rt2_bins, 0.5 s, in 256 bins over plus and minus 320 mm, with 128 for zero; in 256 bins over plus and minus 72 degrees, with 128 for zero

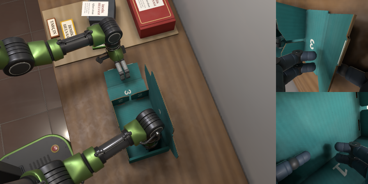R 607 -133 15, 22 42 -88, 40 78 48, 42, tips 0 -29 127, 12 30 130, -12 30 131. L 618 100 24, -5 -71 -70, 5 70 -71, 17, tips 0 17 127, 12 -18 129, -12 -18 129. Base. Camera 433 -381 1208, 16 31 -94, 89 -46 0

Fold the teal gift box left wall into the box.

0 128 128 128 128 128 128 130 128 128 128 128 128 128 128 128 128 125 113 154 112 129 128 210 128 130 130 128 127 129 128 128 129 128 128 128
